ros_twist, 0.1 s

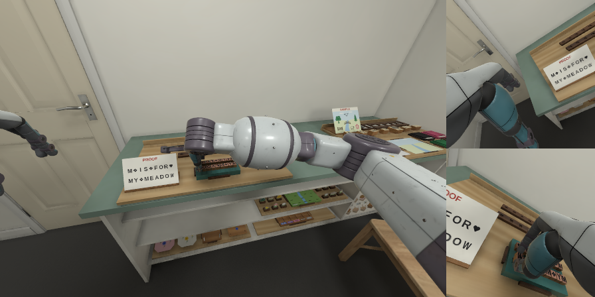R 766 -62 875, 16 -1 -99, 97 -16 16, 5, tips 22 39 153, 24 75 155, 9 55 80. L 637 333 1045, 0 0 -100, -100 0 0, 119, tips 22 14 152, 30 -130 154, 6 -130 154. Base. Head -16 31. Camera 264 -24 1252, 82 -23 -52, -27 -96 0

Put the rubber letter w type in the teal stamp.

right_twist: {linear: {x: 0.000, y: 0.000, z: -0.022}, angular: {x: 0.00, y: 0.00, z: 0.00}}
right_gripper: {position: 0.000}
right_thumb: {thumb_x: 0.000, thumb_y: 0.000, thumb_z: 0.000}
right_index: {index_x: 0.000, index_y: 0.000, index_z: 0.000}
right_middle: {middle_x: 0.000, middle_y: 0.000, middle_z: 0.000}
left_twist: {linear: {x: 0.000, y: 0.000, z: 0.000}, angular: {x: 0.00, y: 0.00, z: 0.00}}
left_gripper: {position: 0.119}
left_thumb: {thumb_x: 0.000, thumb_y: 0.000, thumb_z: 0.000}
left_index: {index_x: 0.000, index_y: 0.000, index_z: 0.000}
left_middle: {middle_x: 0.000, middle_y: 0.000, middle_z: 0.000}
cmd_vel: {linear: {x: 0.000, y: 0.000}, angular: {z: 0.00}}
head: {pan: 0.00, tilt: 0.00}
